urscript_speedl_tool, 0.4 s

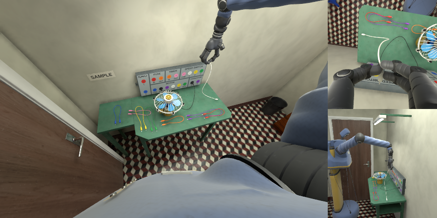R 335 455 793, -1 100 3, -93 0 -36, 0, tips 0 -12 159, 15 5 159, -15 12 161. Base. Head -12 53. Camera 848, 0 80 60, 100 0 0

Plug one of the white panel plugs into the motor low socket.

speedl(in_tool([-0.064, 0.187, 0.204, 0.00, 0.00, 0.00]), a=5)
rq_move(255)
set_thumb([0.000, 0.011, -0.008])
set_index([0.000, -0.008, -0.005])
set_middle([0.000, -0.010, -0.006])
set_base([0.000, 0.000, 0.000])
set_head([0.00, 0.00])
